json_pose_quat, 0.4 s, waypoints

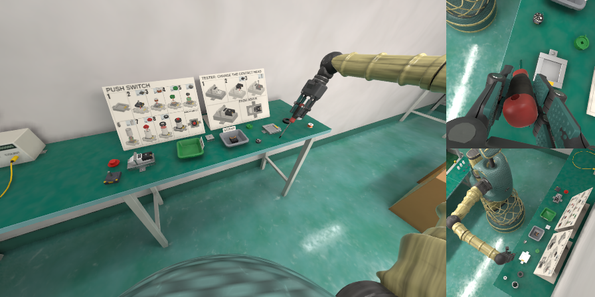R 776 -457 143, -11 40 -91, 96 28 1, 31. Head -6 41. Camera 133 -8 496, 75 -8 -66, -10 -99 0
{"arm": {"position": [0.776, -0.457, 0.143], "rotation": [0.167, -0.585, -0.783, -0.129], "gripper": 0.031}, "head": [-0.105, 0.717]}

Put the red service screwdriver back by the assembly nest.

{"arm": {"position": [0.789, -0.501, 0.096], "rotation": [0.086, -0.596, -0.796, -0.063], "gripper": 0.000}, "head": [-0.102, 0.716]}
